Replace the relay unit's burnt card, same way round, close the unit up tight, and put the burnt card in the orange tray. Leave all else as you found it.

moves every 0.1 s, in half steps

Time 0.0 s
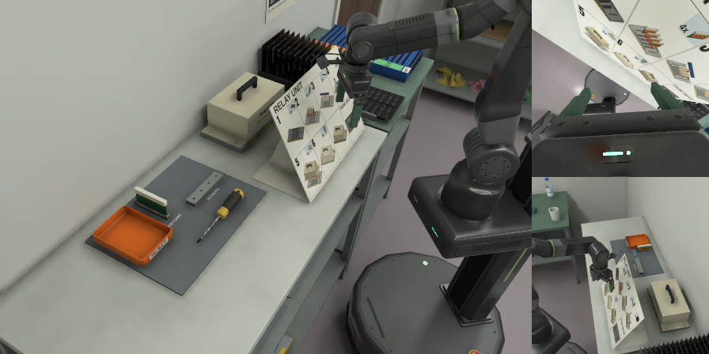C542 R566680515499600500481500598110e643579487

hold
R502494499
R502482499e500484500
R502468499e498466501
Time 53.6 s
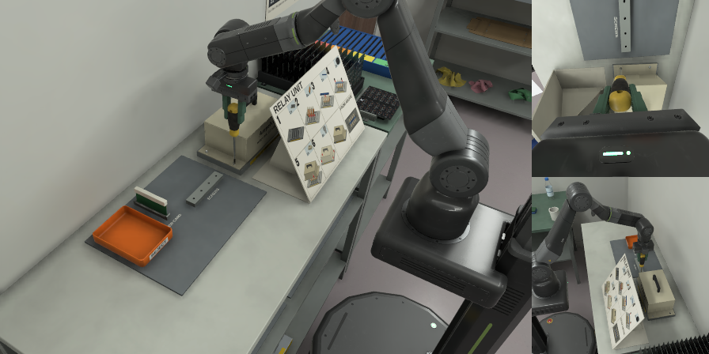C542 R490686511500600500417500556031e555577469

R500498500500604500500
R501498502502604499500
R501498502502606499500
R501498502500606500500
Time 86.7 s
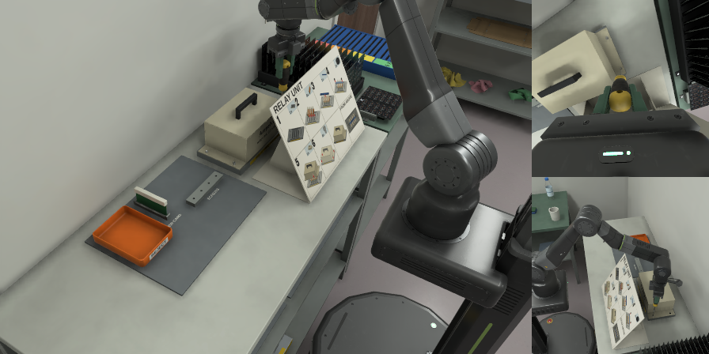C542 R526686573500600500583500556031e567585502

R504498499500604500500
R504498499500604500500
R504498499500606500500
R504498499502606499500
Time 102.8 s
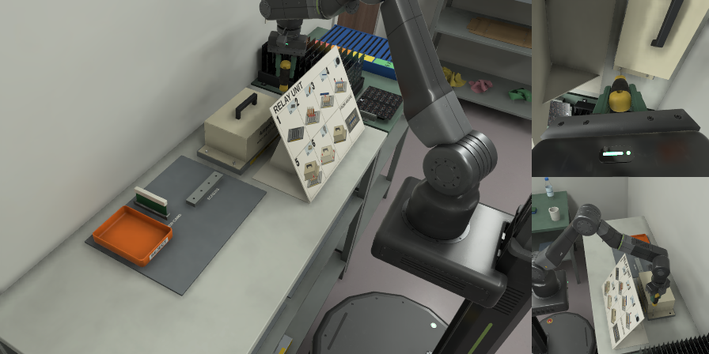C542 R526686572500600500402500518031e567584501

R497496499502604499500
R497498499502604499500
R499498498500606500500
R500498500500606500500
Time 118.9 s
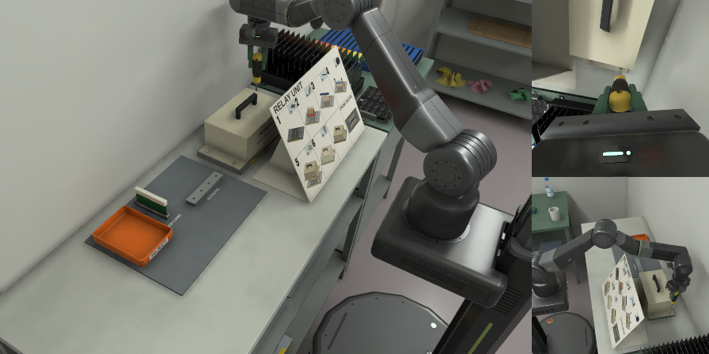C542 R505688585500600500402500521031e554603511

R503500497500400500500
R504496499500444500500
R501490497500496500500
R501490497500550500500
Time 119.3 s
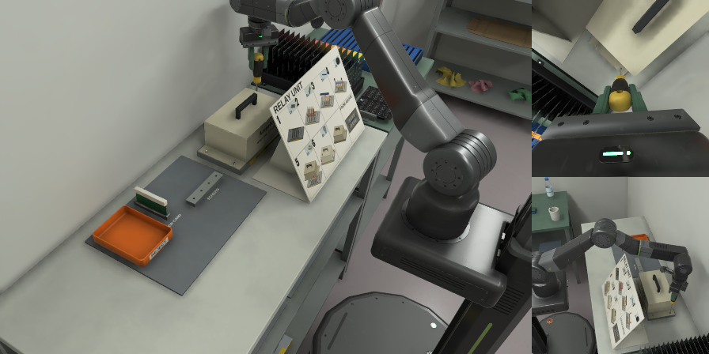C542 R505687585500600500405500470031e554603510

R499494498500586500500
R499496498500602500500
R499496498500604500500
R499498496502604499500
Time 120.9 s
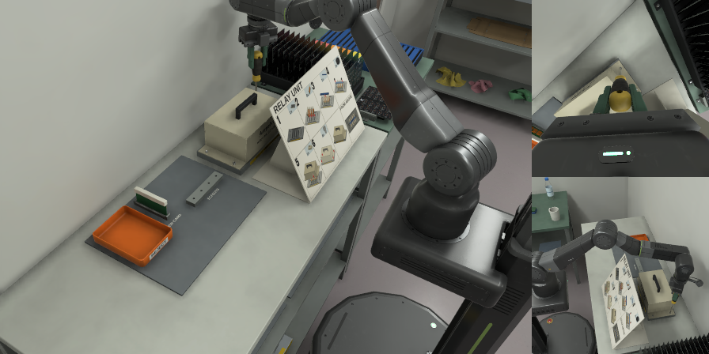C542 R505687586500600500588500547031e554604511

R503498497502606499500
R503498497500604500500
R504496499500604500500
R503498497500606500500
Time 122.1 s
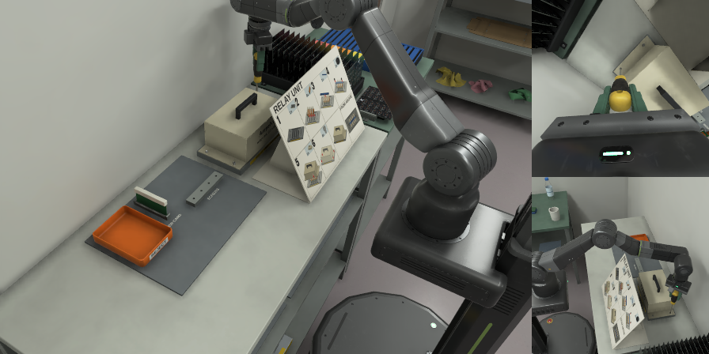C542 R506688586500600500530500405031e554603511

hold
hold
R499502498500456500500
R499502498500412500500
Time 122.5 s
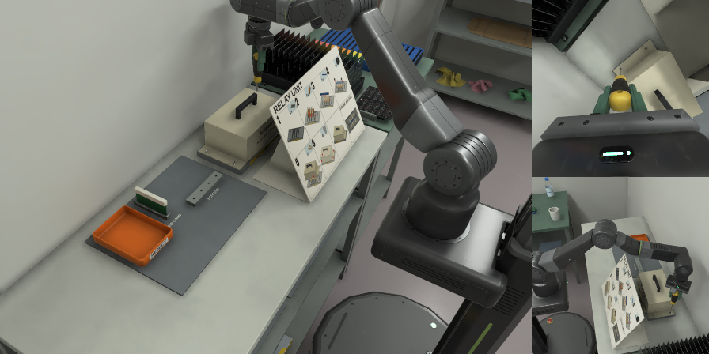C542 R505688586500600500541500409031e554603511

R499502498500394500500
R499502498498392501500
R499502498498390501500
R499502496500390500500
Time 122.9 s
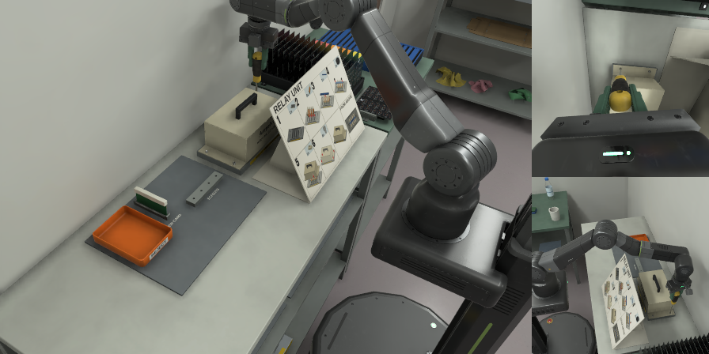C542 R505688586500600500597500475031e554604511

R499502496500392500500
R499502496500392500500
R499502496498392501500
R500502496498392501500
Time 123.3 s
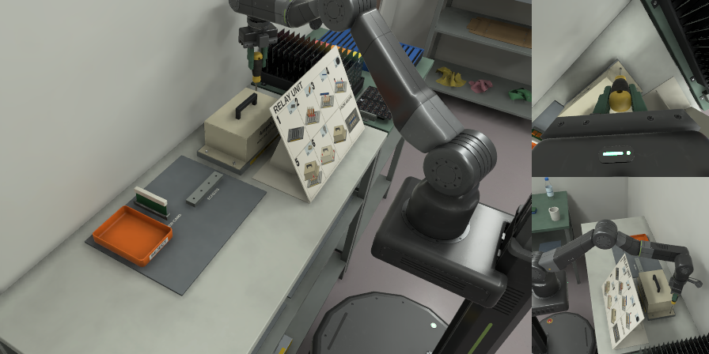C542 R505688586500600500586500551031e554604511

R500502496498390501500
R500502496500390500500
R500502496500392500500
R500502496500392500500
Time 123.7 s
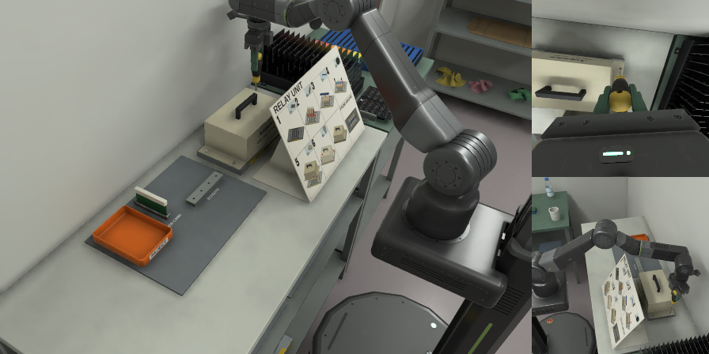C542 R504688586500600500523500597031e554604511

R502502495500392500500
R502502495500392500500
R502502495500390500500
R502502495500390500500
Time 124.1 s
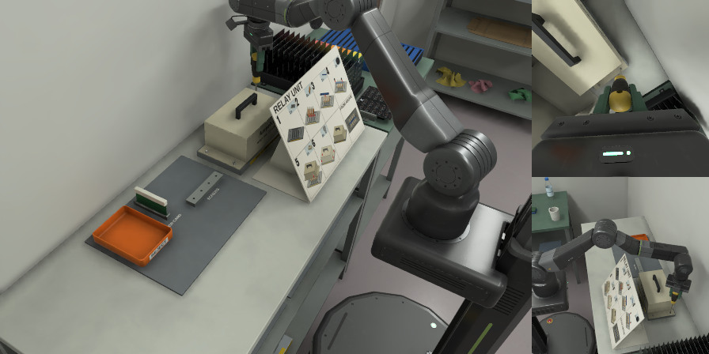C542 R505688585500600500446500584031e554603511

R503502497500392500500
R503502497500392500500
R504502499500392500500
R504502499500392500500
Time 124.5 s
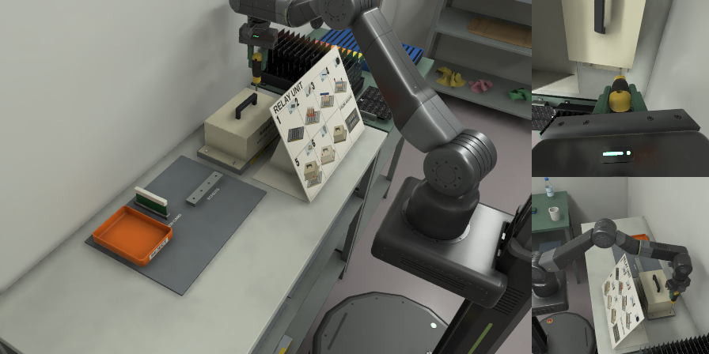C542 R505687585500600500402500521031e554603511

R504502499500390500500
R504500499500400500500
R503496497500444500500
R501490497500496500500
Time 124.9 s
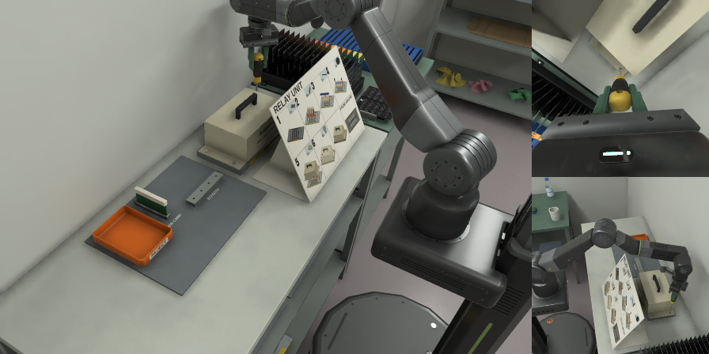C542 R505687585500600500405500468031e554603511

R501490497500548500500
R499494498500586500500
R499496498500602500500
R499496496502604499500
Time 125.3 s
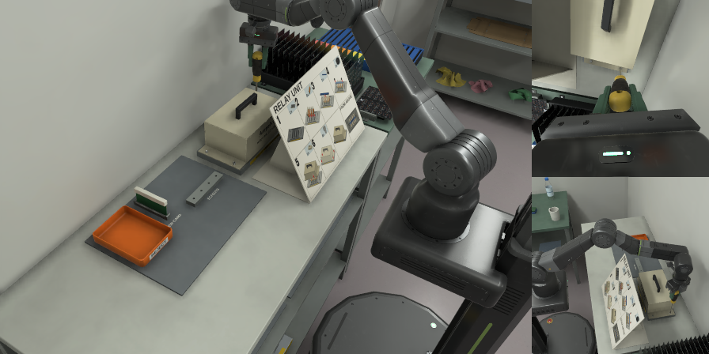C542 R505686585500600500405500530031e554603511

R499498496502604499500
R499498498500606500500
R500498500500606500500
R500498500500604500500
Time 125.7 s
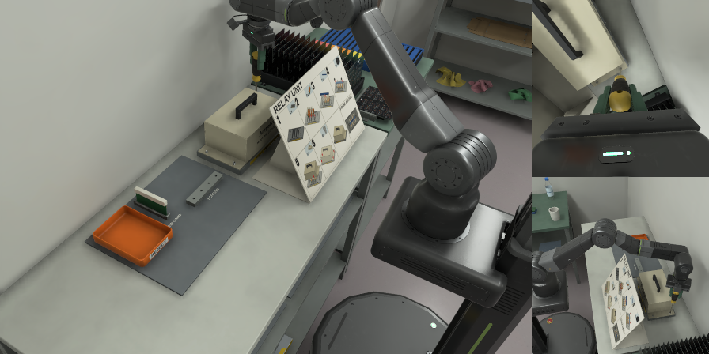C542 R505686585500600500453500588031e554603511

R499498498500604500500
R501498497500606500500
R502498499499606498500
R502498499499606498500
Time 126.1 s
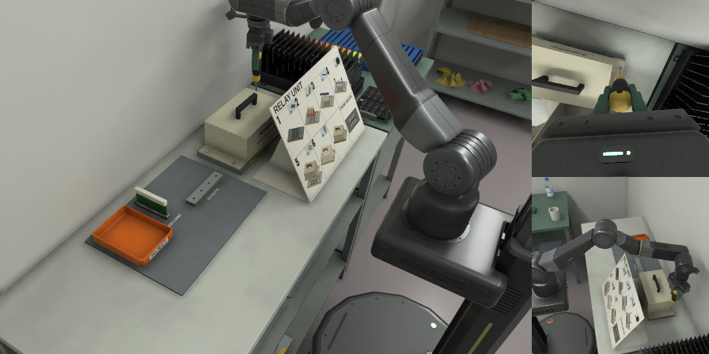C542 R504687585500600500529500596031e554603511

R502498499500606500500
R502496499502604499500
R502496499502604499500
R502498499500606500500
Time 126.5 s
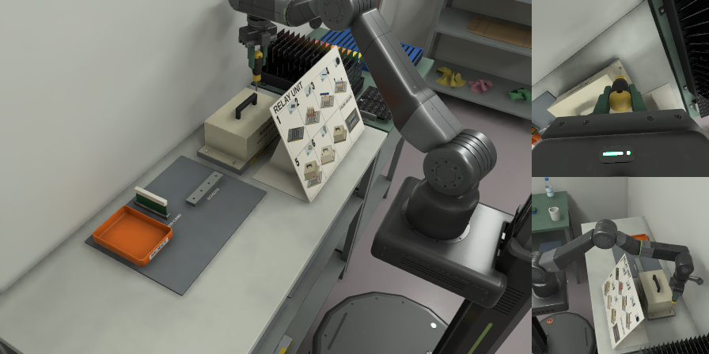C542 R505686586501600500588500547031e554604511

R502498499500606500500
R504498499500606500500
R503498497502604499500
R503496497502604499500
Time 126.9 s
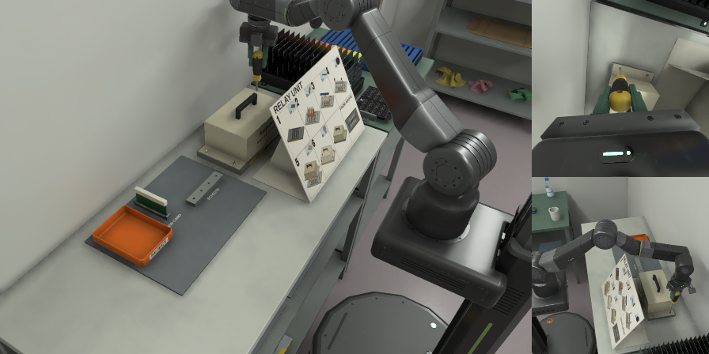C542 R505687586500600500598500480031e554604511

R500496496500606500500
R503498497500606500500
R503498497502606499500
R503498497502598499500
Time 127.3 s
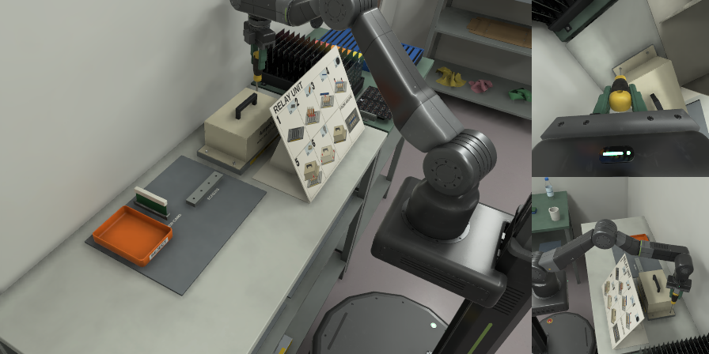C542 R505686586500600500547500412031e554603511

R500500496500562500500
R501504497
R501504497
R501504497
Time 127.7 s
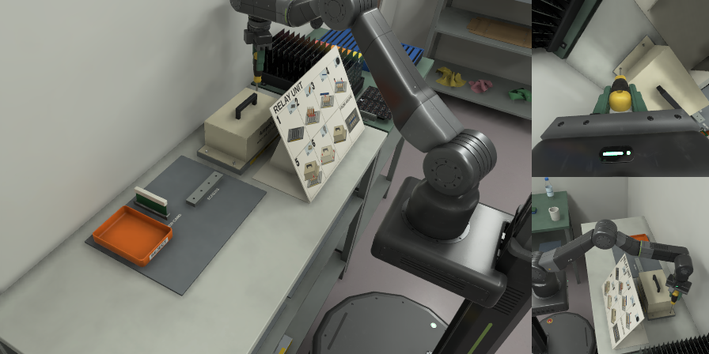C542 R505687586500600500530500405031e554604511

R500502496
R500502496500500500500
hold
R501502497
R501502497500492500500
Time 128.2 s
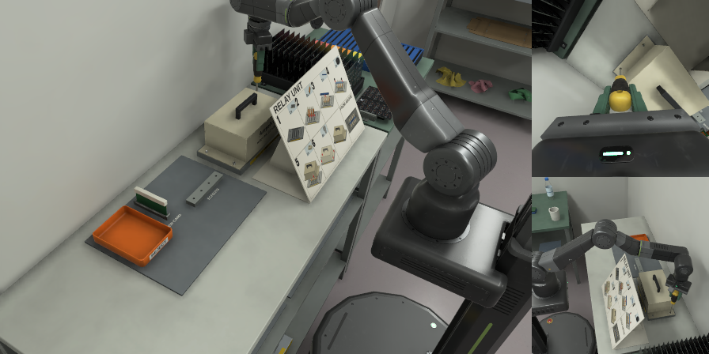C542 R505687586500600500530500405031e554603511

R501502497500456500500
R499502498500416500500
R499502498500396500500
R499502498498392501500
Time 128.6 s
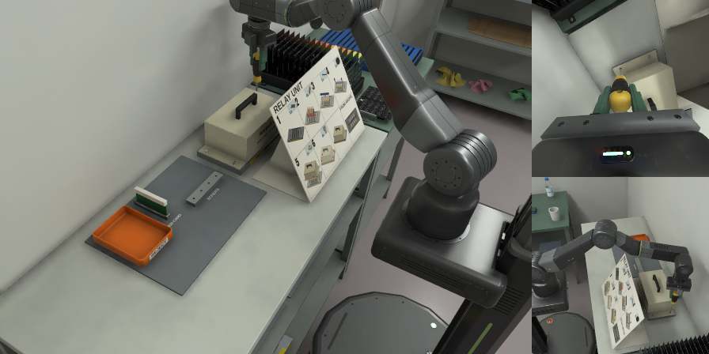C542 R505687586500600500573500432031e554604511

R499502498498392501500
R499502498498392501500
R499502496500392500500
R499502496500392500500
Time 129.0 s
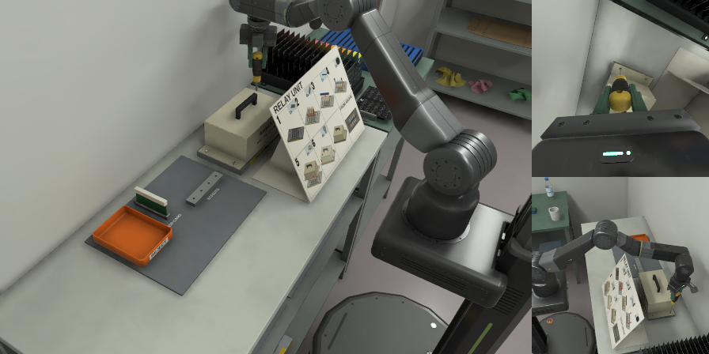C542 R505687586500600500600500504031e554604511

R500502496500390500500
R500502496498390501500
R500502496498392501500
R500502496498392501500
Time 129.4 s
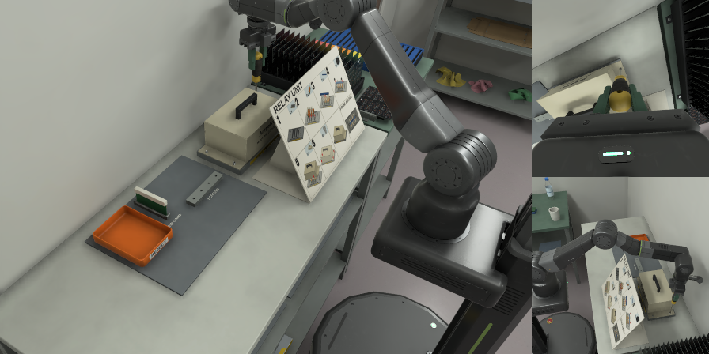C542 R504687586500600500567500574031e554604511

R500502494500392500500
R500502494500392500500
R502502495500390500500
R502502495498390501500
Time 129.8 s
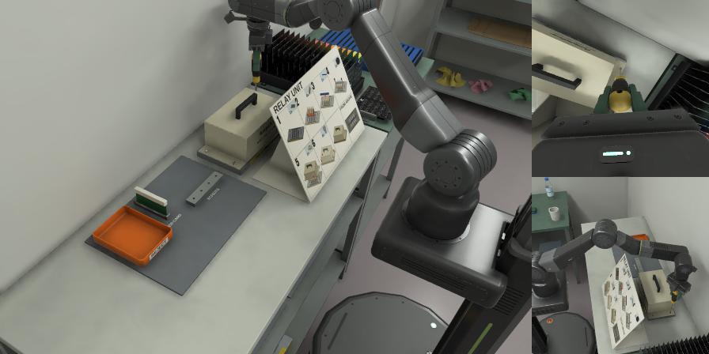C542 R504687585500600501493500600031e554603511

R503502497498392501500
R503502497500392500500
R503502497500392500500
R503502497500392500500
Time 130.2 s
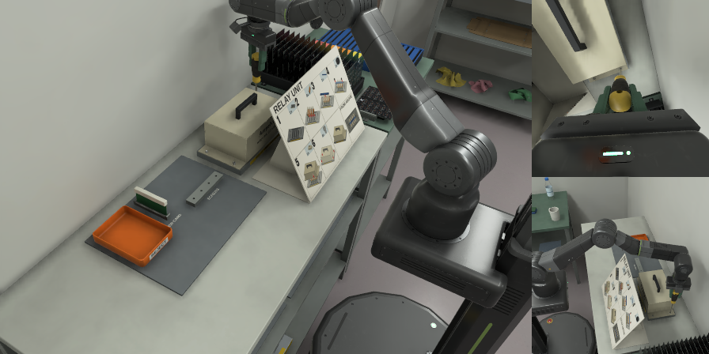C542 R505687585500600500424500565031e554603511

R503502497500392500500
R503502497500390500500
R504502499500390500500
R504500499498400501500
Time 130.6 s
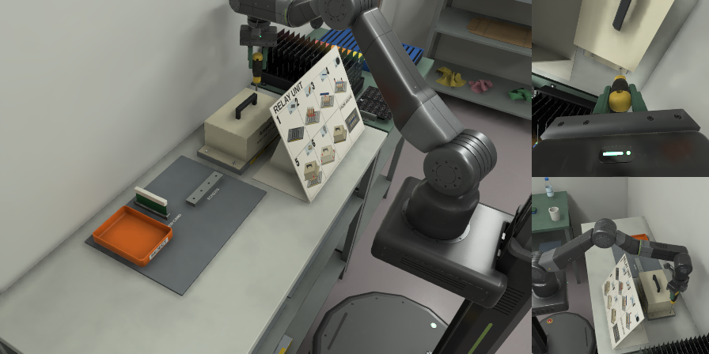C542 R505687585500600500400500501031e554603510

R504496499500444500500
R503490497500496500500
R500490496500550500500
R499492498500586500500
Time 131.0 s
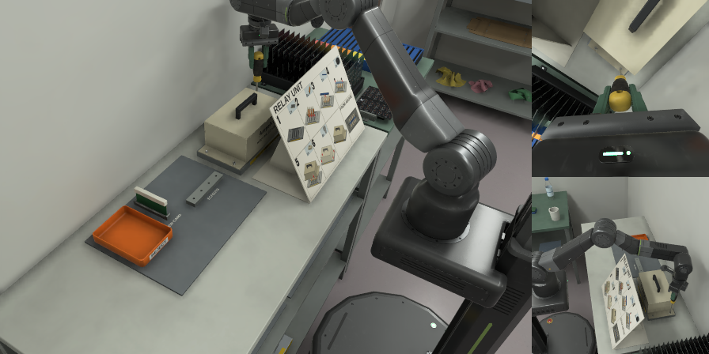C542 R505686585500600500402500483031e554602510

R499496498502602499500
R499498498502604499500
R499498496500604500500
R499498498500606500500
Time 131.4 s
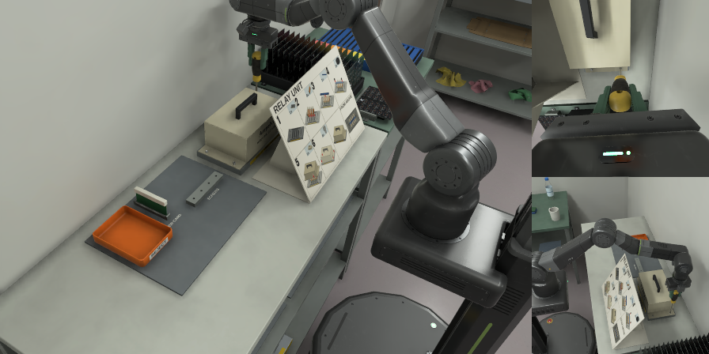C542 R505686585500600500417500556031e554603510

R499498498500606500500
R499498498500606500500
R500498500500604500500
R502498499500604500500
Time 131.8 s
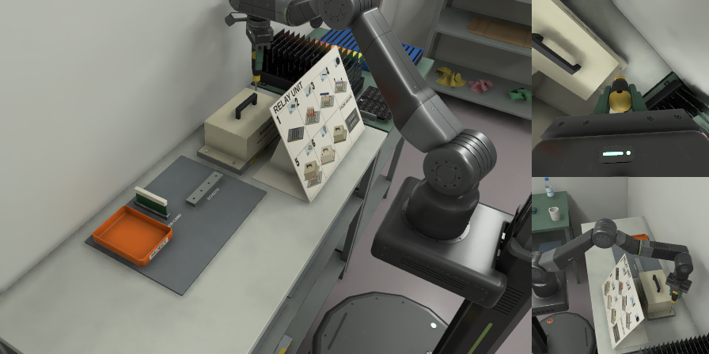C542 R504686585500600500472500596031e554603511

R502498499499606498500
R502496499499606498500
R500498500502606499500
R502498499502606499500
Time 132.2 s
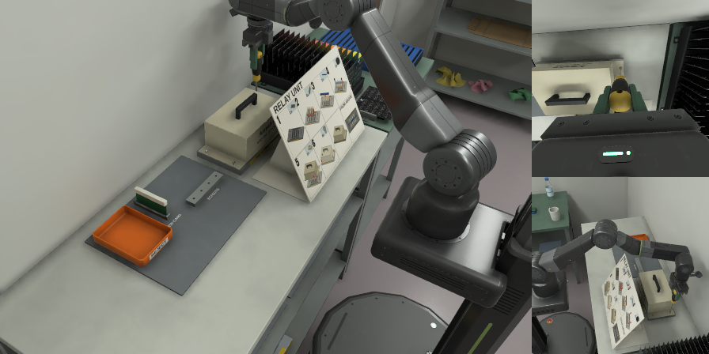C542 R505686586500600500556500583031e554604511

R501498497500604500500
R502498499500604500500
R502498499500606500500
R504496499500606500500
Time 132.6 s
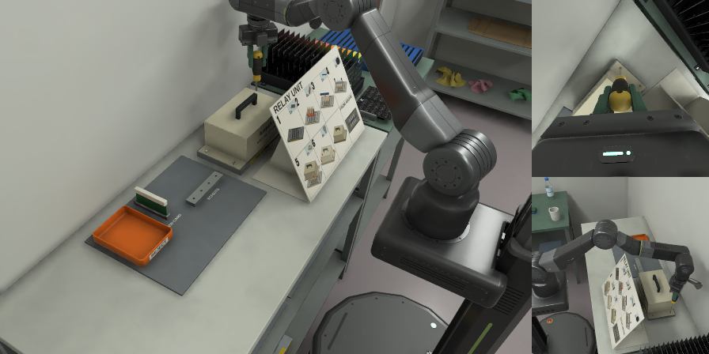C542 R505686586500600499598500519031e554604511

R503496497502606499500
R503498497502604499500
R503498497500604500500
R503498497500606500500
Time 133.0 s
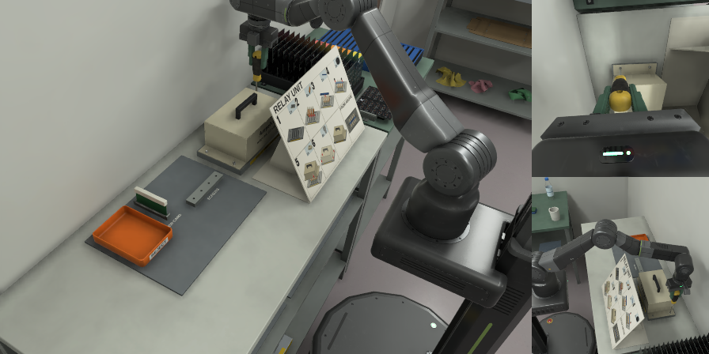C542 R505686586500600499583500444031e554604511

R503496497502606499500
R502498495502598499500
R500500496500562500500
R501504497
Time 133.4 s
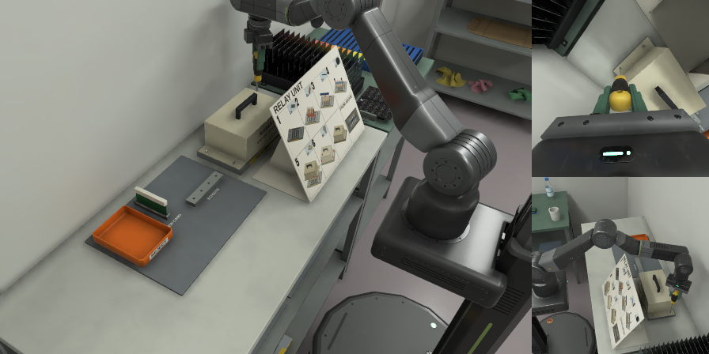C542 R505687586500600500532500405031e554603511

R501504497
R501504497500500500500
R500502496
hold
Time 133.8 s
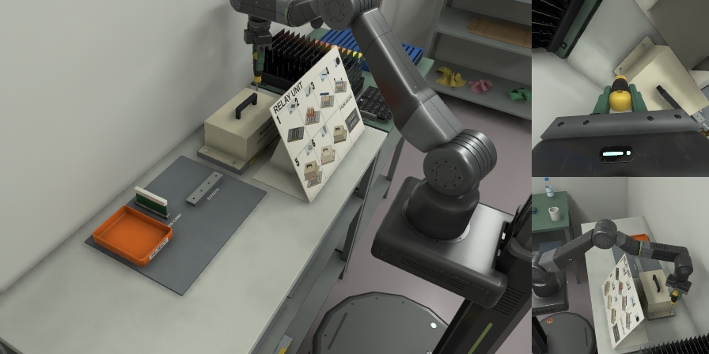C542 R505687586500600500530500405031e554603511

hold
R501502497500456500500
R499502498500412500500
R499502498500394500500
